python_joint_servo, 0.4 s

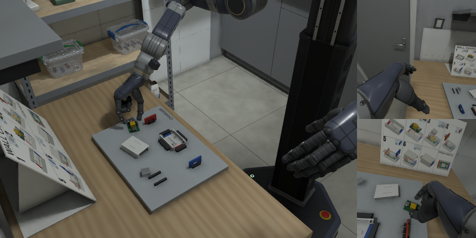R joints 94 76 -106 109 46 -43 72, 461 -370 870, 20 31 -93, 84 -54 0, 18, tips 15 24 125, 15 70 126, 6 43 75, -10 40 66, -21 39 60. L joints 41 56 -25 106 61 -96 45, 516 183 1122, 12 -65 -75, -99 -10 -7, 96, tips 15 12 123, 21 -106 124, 4 -106 125, -13 -107 122, -28 -104 102. Torso joints 552. Base. Camera 1041 339 1605, -58 -51 -64, -64 77 -3
right.servo_j([1.638, 1.325, -1.857, 1.908, 0.808, -0.754, 1.250])
right.gripper.move(0.018)
right.move_thumb(0.015, 0.024, 0.125)
right.move_index(0.015, 0.070, 0.126)
right.move_middle(0.006, 0.043, 0.075)
right.move_ring(-0.010, 0.040, 0.066)
right.move_little(-0.021, 0.039, 0.060)
left.servo_j([0.708, 0.980, -0.436, 1.856, 1.058, -1.679, 0.778])
left.gripper.move(0.096)
left.move_thumb(0.015, 0.012, 0.123)
left.move_index(0.021, -0.106, 0.124)
left.move_middle(0.004, -0.106, 0.125)
left.move_ring(-0.013, -0.107, 0.122)
left.move_little(-0.028, -0.104, 0.102)
torso.move(0.552)
base.move(0.000, 0.000, 0.000)

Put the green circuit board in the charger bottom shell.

right.servo_j([1.643, 1.295, -1.893, 1.892, 0.749, -0.724, 1.270])
right.gripper.move(0.005)
right.move_thumb(0.015, 0.033, 0.125)
right.move_index(0.016, 0.061, 0.126)
right.move_middle(0.005, 0.044, 0.074)
